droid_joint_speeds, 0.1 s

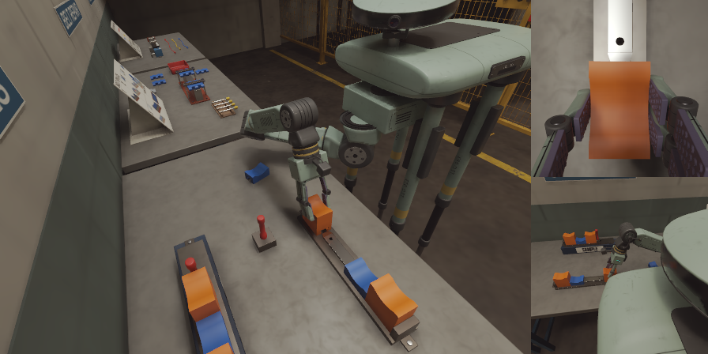R joints 45 94 -49 132 -59 94 5, 490 173 77, 0 37 -93, 100 1 0, 46. Torso joints 520. Base. Camera 766 583 598, -25 -73 -64, -91 40 -9

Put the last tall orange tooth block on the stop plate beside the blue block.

[-0.13, 0.08, -0.08, -0.03, -0.06, -0.09, 0.08, 0.73, 0.000, 0.000, 0.000, 0.00]
